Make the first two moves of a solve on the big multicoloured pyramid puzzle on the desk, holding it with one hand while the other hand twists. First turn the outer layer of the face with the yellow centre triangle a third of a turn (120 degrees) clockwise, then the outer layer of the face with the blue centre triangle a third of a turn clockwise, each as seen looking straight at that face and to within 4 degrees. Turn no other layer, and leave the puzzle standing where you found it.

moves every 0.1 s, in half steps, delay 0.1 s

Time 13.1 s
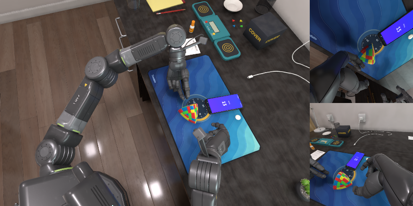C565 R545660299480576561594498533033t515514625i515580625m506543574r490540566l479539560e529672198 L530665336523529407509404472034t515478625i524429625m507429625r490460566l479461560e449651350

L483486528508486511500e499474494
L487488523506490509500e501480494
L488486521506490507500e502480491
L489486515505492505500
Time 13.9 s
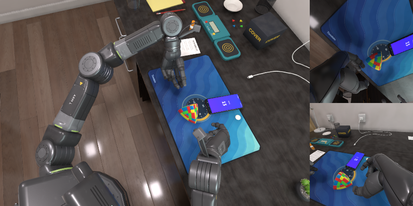C565 R545660299480576561594498533033t515514625i515580625m506543574r490540566l479539560e529672198 L527661345532538413521408467034t515478625i524429625m507429625r490460566l479461560e447645349

hold
hold
R496522519 L509528496
R495546542500502500500 L521558493
R494566559 L529580492500502500500e517532503
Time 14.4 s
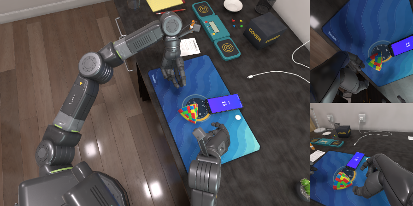C565 R544662301480576561594498533033t515514625i515580625m506543574r490540566l479539560e529674200 L527664344532538413521408467034t515478625i524429625m507429625r490460566l479461560e448648350

R496564558500504500500e485526534 L529578494e520528500
R493562555e486518530 L527574492500504500500
R492556551e488504523 L525570491
R495540534e493500516 L515548493
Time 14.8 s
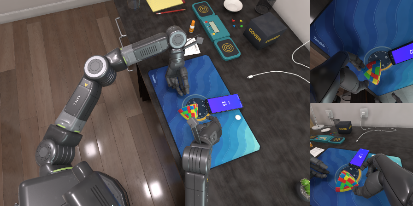C565 R544675313481577561595498531033t515514625i515580625m506543574r490540566l479539560e526678206 L533680343530538412521408467034t515478625i524429625m507429625r490460566l479461560e451653350

hold
R500498498502502498500
L497496496
hold
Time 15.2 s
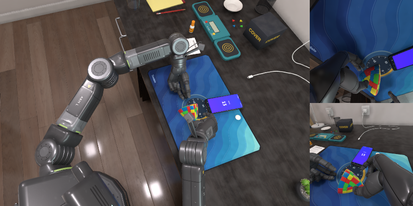C565 R544678316482577562595497531033t515514625i515580625m506543574r490540566l479539560e526677206 L535684343530538412521408467034t515478625i524429625m507429625r490460566l479461560e451654350

hold
hold
R494514511500498500500e497496507 L503504483498498498500
R491528524500496500500e496492511 L506512470493496497500
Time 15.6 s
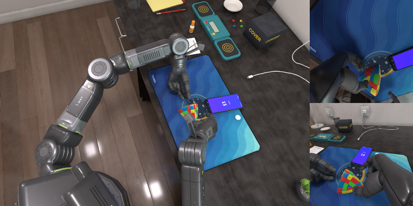C565 R544679316482577562595497531033t515514625i515580625m506543574r490540566l479539560e526677206 L535685343530538412521408467034t515478625i524429625m507429625r490460566l479461560e451654350

R490536529e496488511 L507516466
R492526522e498486509 L506512472
R495516513e499484506 L505504474
R497512507e499488504 L507506476m499499501
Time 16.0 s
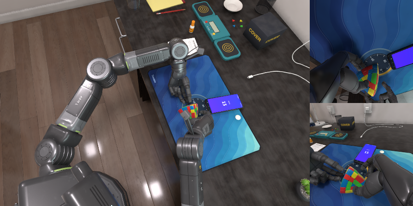C565 R542685321481577561595497532033t515514625i515580625m506543574r490540566l479539560e525674208 L536687338532536412521407470034t515478625i524429625m507429625r490460566l479461560e450656351

R498506502 L505506483
hold
L500504492
Lm500498500
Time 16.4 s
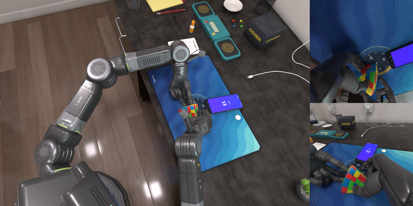C565 R542687322481577561595497532033t515514625i515580625m506543574r490540566l479539560e525673208 L537687337531536412521407469034t515478625i524429625m506430626r490460566l479461560e450656351

hold
L500500492498500498500
L500496492500500500500
R500496498 L500494492502500500500
L500494492m501499499
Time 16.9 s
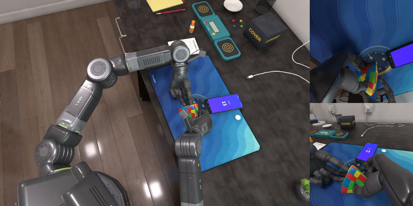C565 R542687322481577561595497532033t515514625i515580625m506543574r490540566l479539560e525673208 L537687336531538413521408468035t515478625i524429625m506428626r490460566l479461560e451655350

L501496494
R497496496 L499496494
hold
hold
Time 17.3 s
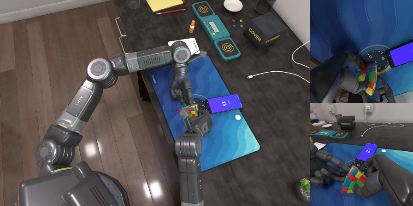C565 R542686322481577561595497532033t515514625i515580625m506543574r490540566l479539560e525673208 L537687336531538413521408468035t515478625i524429625m507427625r490460566l479461560e450655350

Lm500500501
Rt500504500i500497500 Lm500501501
Rt500507500i500492500 Lm499501501
Ri500490500
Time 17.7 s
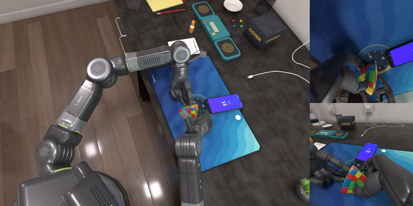C565 R542686322481577561595497532030t515516625i515578625m506543574r490540566l479539560e526673208 L537687336531538413521408468035t515478625i524429625m507428625r490460566l479461560e450655350

Rt500501500i500495500
R500498498t500504499i500498499 Lm500501500
Rt501509499i501495499m500500498r500501498l500500498
Rm500500497r500500497 Lm500502500
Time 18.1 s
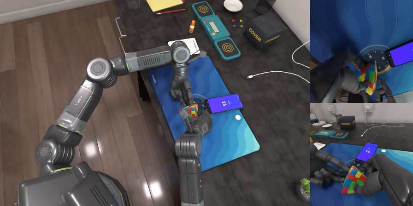C565 R542686322481577561595497532026t515518625i515574625m506543574r490540566l479539560e526673208 L537687336531537413521408468035t515478625i524429625m506428626r490460566l479461560e450655350

Rt501508499i500493499m500500497r500500497l501500497
Rm500500497r500500497 Lm500502499
Rm500500497l500501498
Rr500501498l500501498
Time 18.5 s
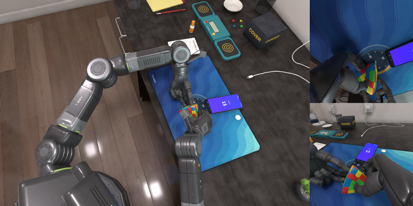C565 R542686322481577561595497532024t515520625i515573625m506543571r490540563l479540557e526673208 L537687336531538413521408468034t515478625i524429625m506429625r490460566l479461560e450655350

Lm501500500
R498498498
R498498500e498492502 L499498496
R496498503e498486502 L501498494m500499500
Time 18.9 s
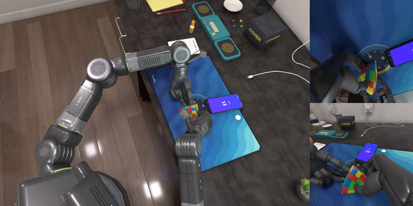C565 R542686322481577561595497532024t515520624i515573625m506543569r490541561l479541555e525673208 L537687335531537413521408468034t515478625i524429625m507430625r490460566l479461560e450655350

Re498484502 L502496491
R496496503 L502494491t500499500m500499501
R496494501e498484502 L500492492
R496490501e498480502 L500490492
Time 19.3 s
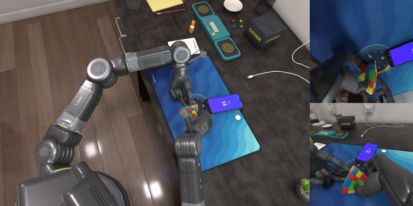C565 R542686323481577561595497532024t514520624i514573625m506543569r490541561l479541555e526670207 L537686335531538413521408468034t515477624i524428625m507428625r490460566l479461560e451655350

R496488501e498476502 L500488492
R496486501e498480502 L500486492m499502500
R496484499e498480502 L499484494t501501500
R496486499e496484503 L499486494
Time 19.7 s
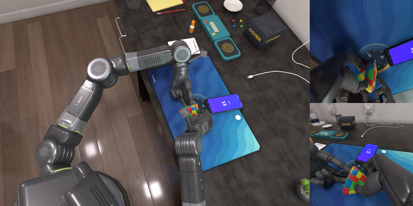C565 R542685323481577561595497532023t513520624i514573625m506543568r490541561l479541555e526665207 L538685335531538413521408468034t515477624i523428625m506427626r490460566l479461560e451655350

Lm500503499
R498494498 L499494494m500504499
Lt500501499
Lm500504499
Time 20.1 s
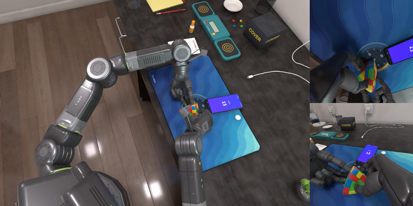C565 R542684323481577561595497532023t513520624i514573625m506543568r490541561l479541555e526664207 L537684335531538413521408468035t516478624i523428625m506427626r490460566l479461560e451654350

Lt499501500
Lt499500500m500503499
Lt500494500i500503500m500505499r500500499l500500499
R496496501t503507499i501493499m500501499 L501494494501502496500r500500497l500500498
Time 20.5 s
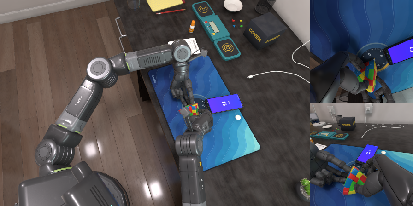C565 R542684323481577561595497532023t514520624i515573625m506543568r490541561l479541555e526664207 L538684335531538413521408468034t515477624i524429625m506427626r490460566l478461559e451654350

R496494501e497490505 L500492492502504491500m500504499l500500497
R494492501e497482505 L498492490506508482500r500500497
R494490501e496482503 L498490490511510473500t500497499r500500497l501499498
R494490501e497490505 L496490491511512467500t500498500r500500497l501499498
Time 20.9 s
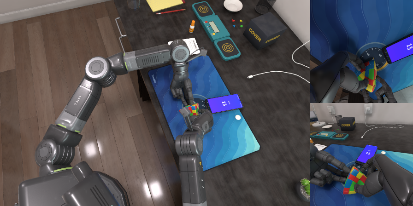C565 R542683323482577561595497532023t514521624i514572625m506544567r490541561l479541555e525661206 L537684335532538413511408463031t516474624i524430625m506427626r490460562l478460556e447654352

R496490503 L498488490511512467500t499500500i500500499m500503499r500499498l500499498
R496492501 L496490491511514467500t500502500l500500499
R496492501 L498490492513514467500t500504500m500499500r500499500
R496490499 L496492493511512467500i500502500r500500501l501501501
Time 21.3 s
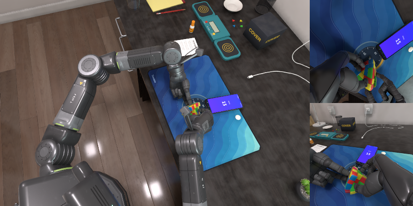C565 R542682323481577561595497532018t515524624i515569625m506544567r490541561l479541555e525660206 L537682334532538413487411456030t515475624i524429625m506430625r490459560l478459555e440657355

Rt500505499i501495499 L497494496510510471500t500503501r500500502l500500502
Rr500501499 L495496497506506482500m500499501l500500502
Rt499502500i500498500m500500499r500501498l500500499 Lr500500502l500500502
Rt500502500 Lr500500502
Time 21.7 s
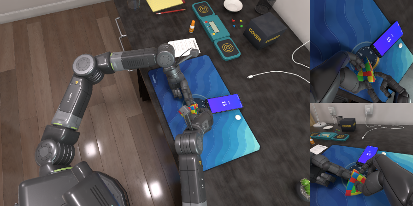C565 R541682323481577561595497532013t515527623i516566624m506544567r490542560l479541554e525659207 L537682334533538414474416453034t515478625i524428625m506429625r490459563l478460557e435659357

Ri500498500 L500496498r500500502l500500502
Lr500500502
Rt500501500 Lr500500502
Ri500499500 L498496500t500498499m500501499l501501501
Rt499500500i500501500 L495494505t500493499i499502500m500504499r500501500l501501500
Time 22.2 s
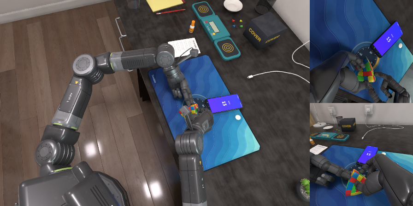C565 R542681323481577562595497532013t516527624i516566624m506544566r490542559l478541554e525659207 L537682334533538414474416453034t515478625i524428625m506429626r490459565l478460559e436659357

Rt500499500 L496494509497498507500t501486497i499506499m500506498r500500497l501500498
Rt500498500i500502500 L497500507494492518500t501481495i499509498m500509497e521488492
R500500498500498500500t500497500i500503500 L498506502490486529500t500502501i500500501m500499501r500500501l500500501
R501504496500498502500t500497500i500503500 L498510500489484533500t499512503
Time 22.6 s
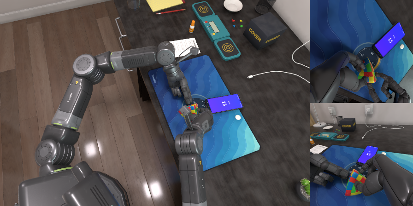C565 R542682323481577561595497532015t515526624i516568625m506544566r490542559l478541554e525659207 L536682336533538414482413455011t516462621i523436624m506437623r490460563l479460557e438657356

R503510493500496502500t500491500i500509500m500500503r500500502l500500502 L500510500489484533500t499513503i501496501m500495502
R505512493500496502500t500490501i500509501m500499505r500499505l500499504 L500512502489484533500
R503512493i500507501m500500505 L500510502489484533500
R503510493498496502500m500500504r500498503l501499503 L500508500489484533500
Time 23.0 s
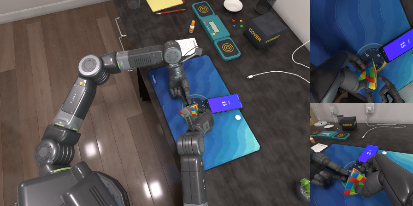C565 R542684322479576561594498535029t515517624i516577625m506543570r490541562l478540557e526661205 L537685336535538414507408461029t515475624i524431625m506431625r490460566l479461559e444656353

R501510494t500498500i500502500m500500503r500500502l500500502 L500506498491486526500
R503510493500496502500r500500502l500500501 L502506491495492515500
R501510494l500500501 L501504487
R501504496500498500500 L502502489
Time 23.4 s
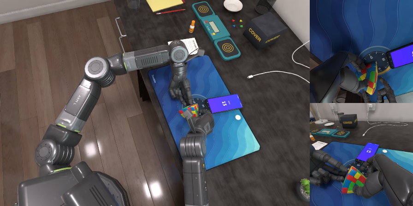C565 R543687322476576560593500537033t515514624i516580625m506543574r490540565l478539559e526663204 L537686336535539415523408468029t515475624i524431625m506431625r490460566l479461559e449655351

L500500492
hold
hold
hold
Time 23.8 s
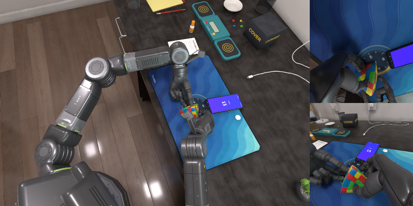C565 R543687322476577560593500537033t515514624i516580625m506543574r490540566l478539559e526663205 L537687335535539415523408468030t515476624i524431625m506432625r490460566l479461559e449655351

Rt500506500i500495500
Rt500511500i500489500 Lm500499501
Rt500512500i500488500 Lm500498501
Rt500501500i500500499
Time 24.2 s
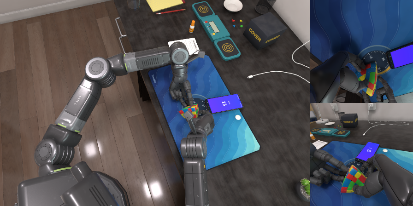C565 R543687322476577560593500537025t515519625i515574626m506543574r490540566l478539560e526663205 L537687335535539415523408468029t515476624i524431625m506432625r490460566l479461559e449655351

Rt501505499i501496499m500500498r500500498l501500499
Rm500500497r500500497l501500497
Rt500509498i500493499m500500497
Rm500500497r500500497l500500497
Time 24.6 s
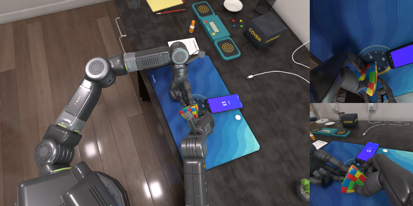C565 R543687322476577560593500537025t515519625i516573625m506544572r490540563l479539557e526663205 L537687335535539415523408468030t515476624i524431625m506431625r490460566l479461559e449655351

Rm500500497 L501498494
R498498498t501508499r499501498l500501498
R498498500 L502496491500500498500
L502496489501502496500
R496496503 L502496489504504491500
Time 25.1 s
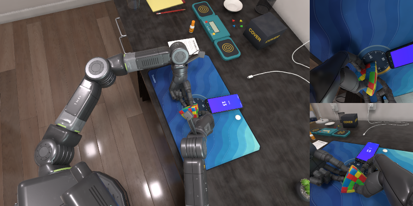C565 R543687322476577560593500537023t514520624i515572625m506544568r490541561l479540555e526663205 L537687335535539415522408467030t515475624i524431625m506430625r490460566l479461559e449656351

L502496489506508482500e489498506
L502496489509510476500
L500496492511512473500t499500500
L500496492510510478500m500501500
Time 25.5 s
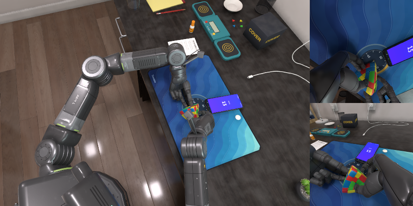C565 R543687322476577560593500537023t513520624i515572625m506544568r490541560l479540555e526663205 L538687335536539415511408462030t516475624i524431625m506429625r490460566l479461559e446655353

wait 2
Lt499500500m500501500
hold
Rt503508499 Lm500502500
R493498504m500500501r500500501l500500501 L501496487t498500500
R493498506 L505496485
R491498508 L505496483
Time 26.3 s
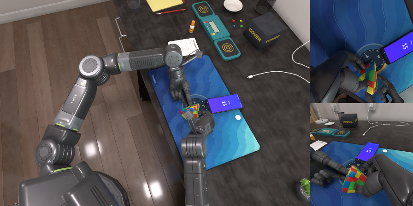C565 R543687322477577560593500537023t513520624i515573625m506544568r490541561l478540555e526663205 L538687335536539415503409459030t515475624i524431625m506430625r490460566l479461559e442656354

R491498508t504508499m500500501r500500501l501499501 L505496483
Rt505508499 L505496483m500503500
L505496483
hold
